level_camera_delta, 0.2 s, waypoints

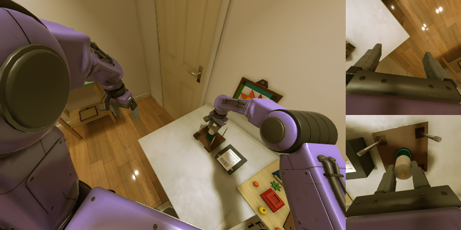R 254 591 427, -1 100 -1, -57 0 82, 37. L -210 386 354, 0 100 0, -95 0 30, 94. Base. Camera 715, 0 74 68, 100 0 0

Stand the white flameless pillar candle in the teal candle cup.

R501531501500501500491 L500500500 B500500500
